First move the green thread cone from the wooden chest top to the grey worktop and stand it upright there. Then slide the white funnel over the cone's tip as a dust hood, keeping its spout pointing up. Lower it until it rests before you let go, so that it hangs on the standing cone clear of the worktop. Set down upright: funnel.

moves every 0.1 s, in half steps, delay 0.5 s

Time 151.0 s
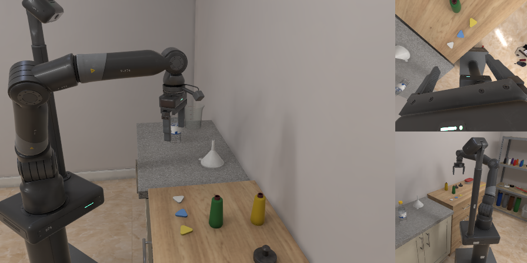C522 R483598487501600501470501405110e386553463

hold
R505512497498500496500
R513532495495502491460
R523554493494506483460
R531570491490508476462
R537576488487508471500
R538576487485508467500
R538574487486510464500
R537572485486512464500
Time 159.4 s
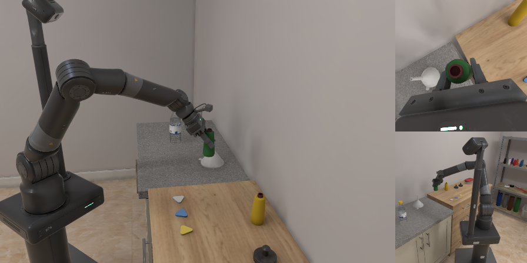C522 R519634547564577496494500400043e409555485

R506498616502480499500e545534553
R507498618502482499500e544536558
R506498616502484499500e542538564
R506500616499484498500e540540569
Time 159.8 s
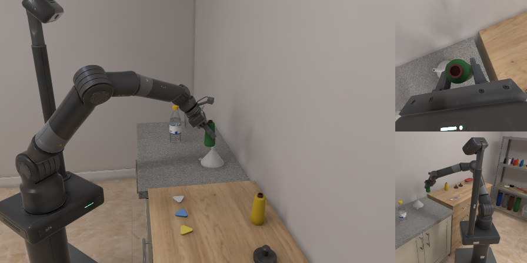C522 R521634571563577505508500400043e419561493

R508508615499484498500
R508518615502484499500
R506534607502486499500
R506552598502488499500
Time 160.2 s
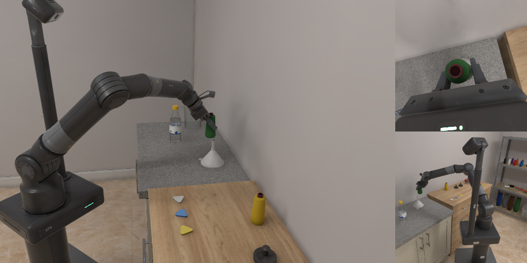C522 R522633595562577514521500402043e429568504

R504572581500492500500e528558562
R503584562500494500500e526556550
R502588539e520548535
R501586524e516540526
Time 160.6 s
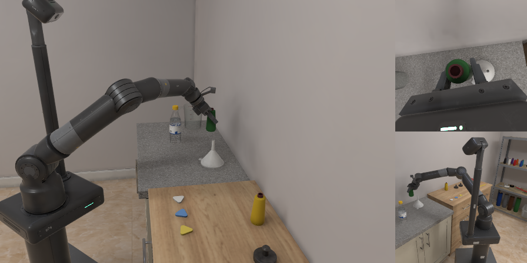C522 R524636619560577521532500405043e437577519

R501578511e513532516
R500568504e512526510
R500554500e510522506
R498546501e507518505
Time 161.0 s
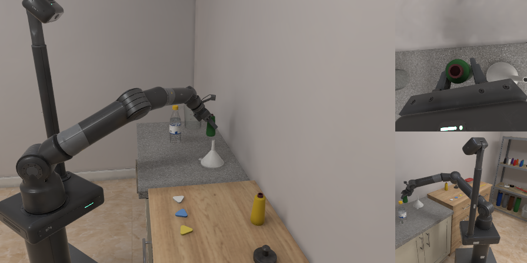C522 R524652635559577524537500407043e442589532

R498532501e505514504
R498524501
hold
R499510498
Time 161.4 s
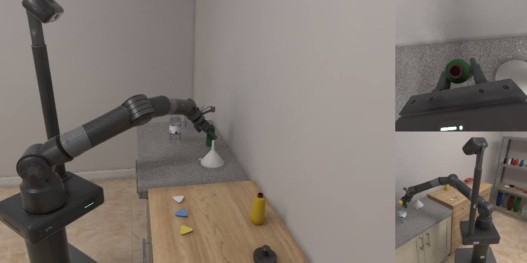C522 R525667637559577524537500407043e445596536

hold
hold
R499510498500500500525
hold
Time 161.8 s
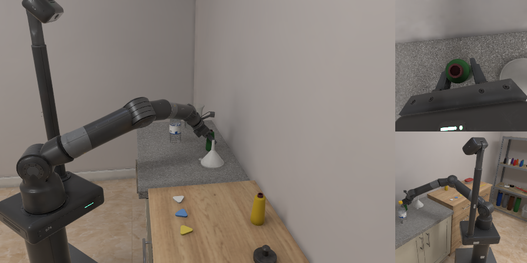C522 R525673637559577524537500407043e446598537

hold
hold
hold
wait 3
R495488498
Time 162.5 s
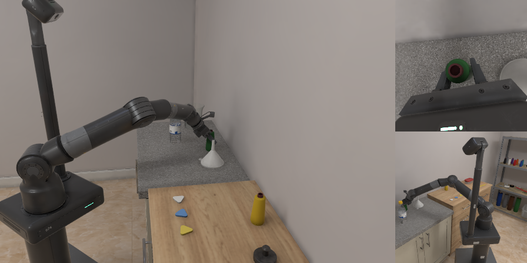C522 R525673637560576524538500407043e446598537

R487470496
R477450490
R469436487
R463422481500502500500e476446472
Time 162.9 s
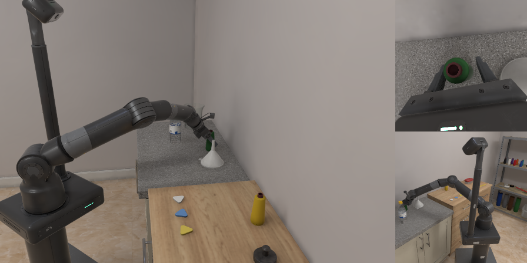C522 R524674637559577524538500407068e446599537

R459414476500506500500e471440470
R461420459500508500500e466438461
R471436434500510500500e466436448
R485464411500512500496e469446440
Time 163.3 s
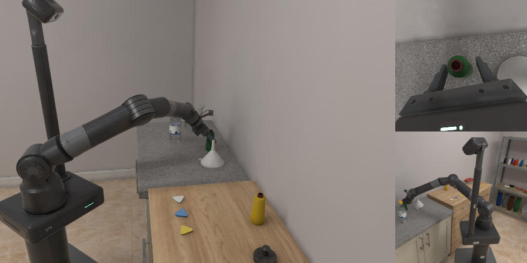C522 R522669636560577524538500407068e445594535

R499488406499512498500e473458440
R505504410499512498496e480470447
R505508419500510500500
R504506430500508500496
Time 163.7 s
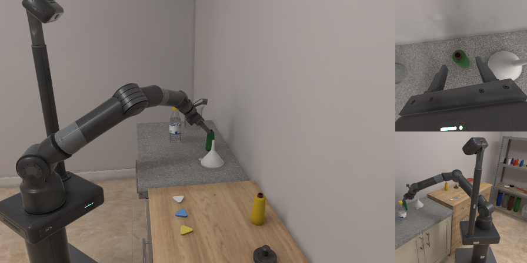C522 R514652631561576522535500406068e439582529

R505506439500506500500
R504502451500504500496
R504502460500504500496
R502502474
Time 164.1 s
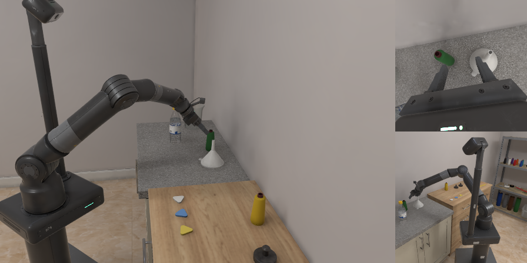C522 R513648613563576517527500404064e433573516

R501502488500500500496
hold
R500498500500500500496
hold
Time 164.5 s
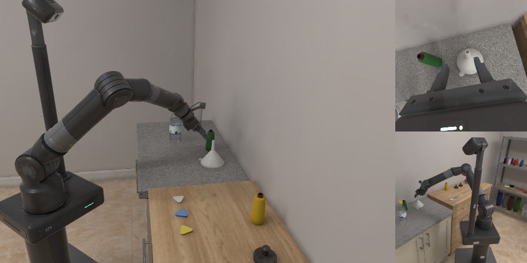C522 R514649600564575515522500402060e430569509

R500498500500500500496
hold
R500500500500500500496
hold
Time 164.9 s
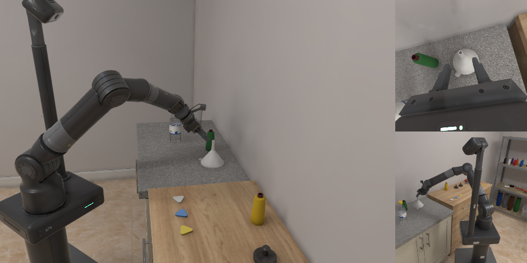C522 R514649596564575514522500402053e429568507

R505508502500500500497
R518520504
R531534507500500500497
R538544508e537540510
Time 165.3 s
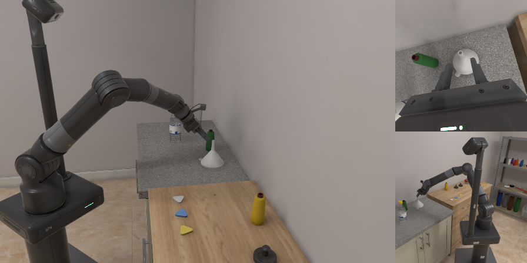C522 R514649596564575514522500402045e429568507

R539548505500500500497
R535542507
R531532507500500500497
R524526503
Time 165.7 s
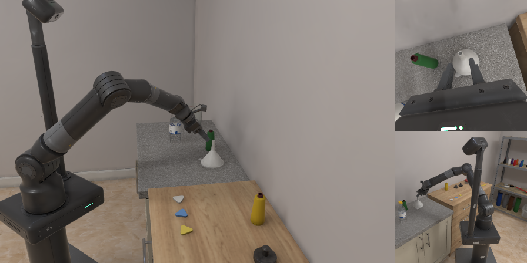C522 R516651597564575514521500402038e430569508

R515518503
R507508501
hold
hold
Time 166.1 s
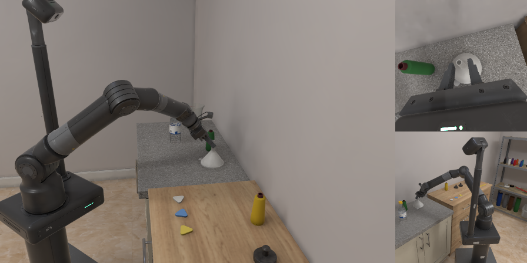C522 R523660598564575514522500402032e437577510

R500500500500500500497
hold
hold
hold
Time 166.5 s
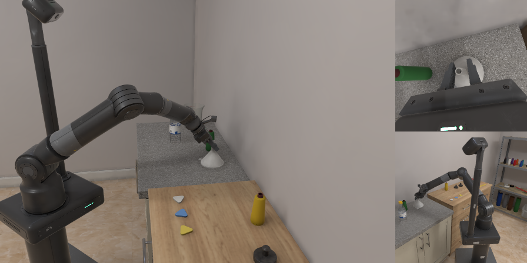C522 R527664599564576514521500402029e440581512

R498498501500500500497
hold
R500500500500500500497
hold
R500500500500500500497
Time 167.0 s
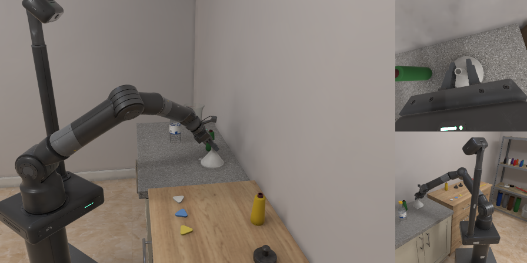C522 R527664599564576514521500402026e440581512

hold
R500498500500500500497
hold
R500490500
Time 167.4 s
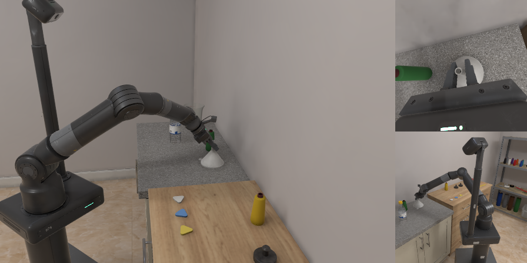C522 R527664599564576514521500402020e440581512

R500470500500500500497
R500446500
R500426500e483476489
R498416501499500498500e480476488
R500414500
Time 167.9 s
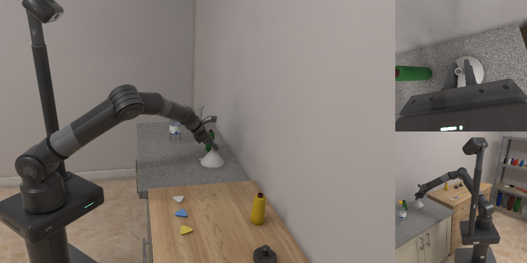C522 R527664599564576514521500402017e440581512

R500418500
R500426500
R500436500
R501444502
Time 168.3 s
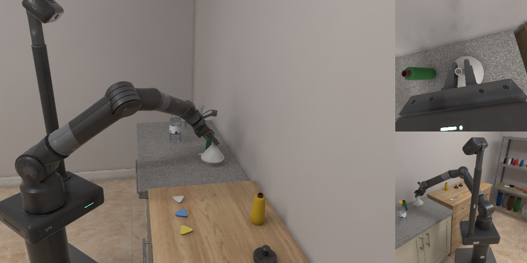C522 R527655599564576514521500402017e437577511

R500460500
R500478500
hold
R500500500
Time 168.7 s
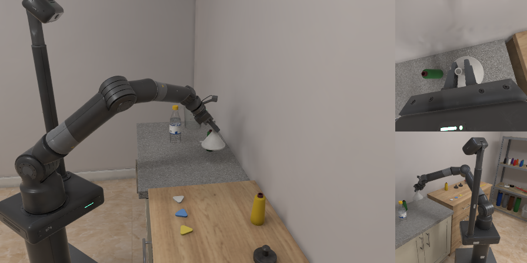C522 R527638598564575514521500402017e433572510

hold
R500500509
R499500528500496500500
R498500553500494500500e518520527
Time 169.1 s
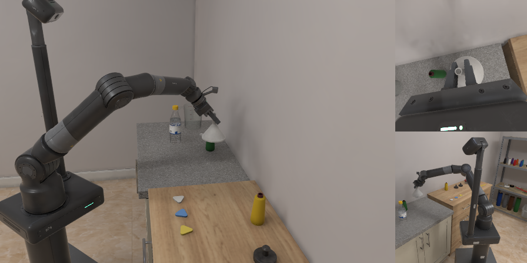C522 R527630599564575514521500402017e431570510

R498498571500490500500
R496500588500488500500
R494498598502484499500
R494506602502484499500
R495518599500486500500
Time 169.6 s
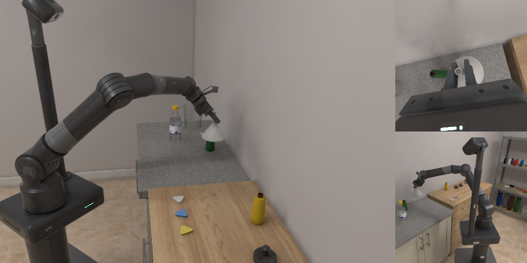C522 R527630601564575514522500403017e432571511

R497536585500490500500
R497554560e518540543
R499562532e516534523
R499564516
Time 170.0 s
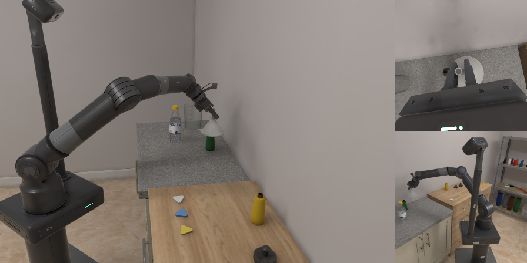C522 R526630618563575520530500405017e436577521

R500556504
R500550500
R499538498
R500528500
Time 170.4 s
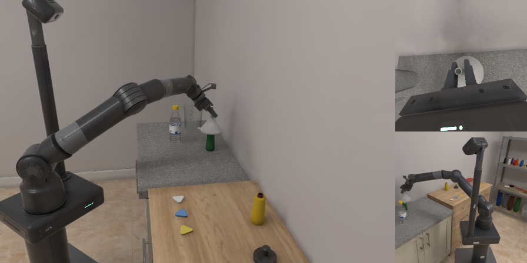C522 R525637635561576524537500407017e440585534

R500518500
hold
hold
R500504500500500500535
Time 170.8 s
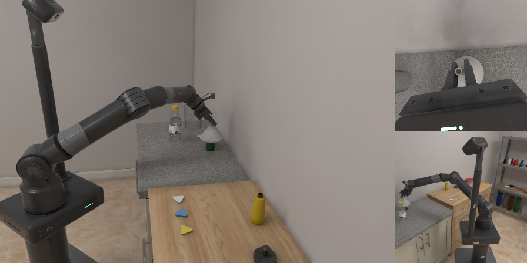C522 R525649637561575525537500407017e442589535

hold
hold
hold
R500500500
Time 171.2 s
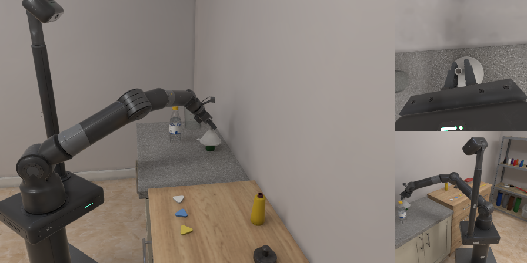C522 R525653637561575525537500407017e442590536

hold
hold
hold
R497498499
R489486497
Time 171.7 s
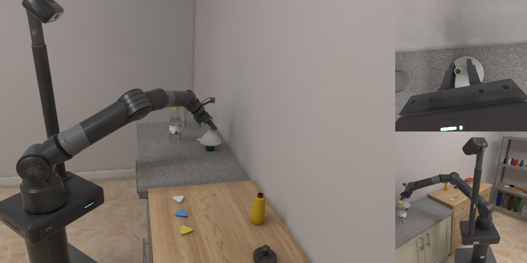C522 R525653637561575525537500407032e442590536

R478472491
R466456486e485464476
R457448482e480458470
R454444481
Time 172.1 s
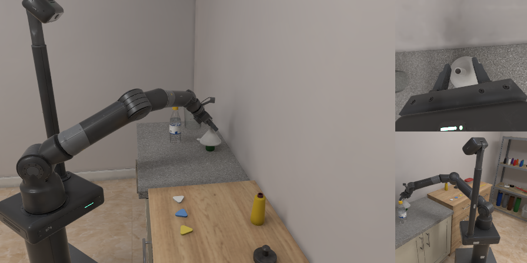C522 R525653637561575525537500407052e442590536

R454444481
R458450484
R463454485
R471464488
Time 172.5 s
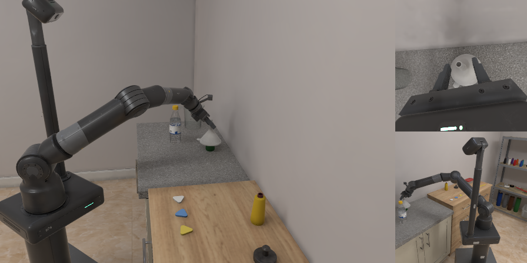C522 R521648636561575525537500407052e440586533

R477470490
R486480494
R493492499
hold
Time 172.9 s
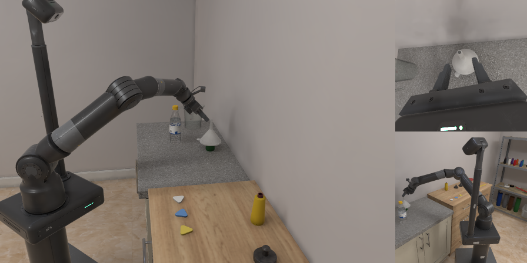C522 R512637632561575525537500407052e434576527

hold
hold
hold
hold
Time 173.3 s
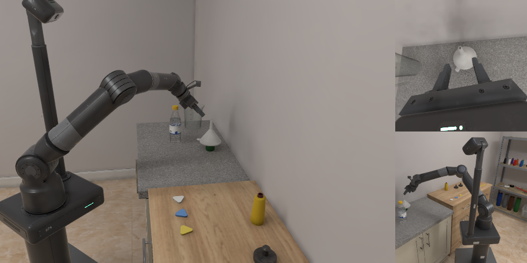C522 R507631630561575525537500407052e431571524

hold
hold
hold
hold
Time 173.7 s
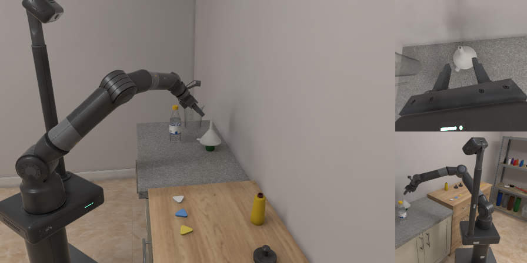C522 R507631630561575525537500407052e431571524

hold
hold
hold
hold
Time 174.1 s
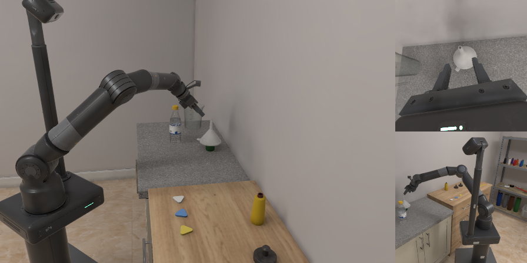C522 R507631630561575525537500407052e431571524

done
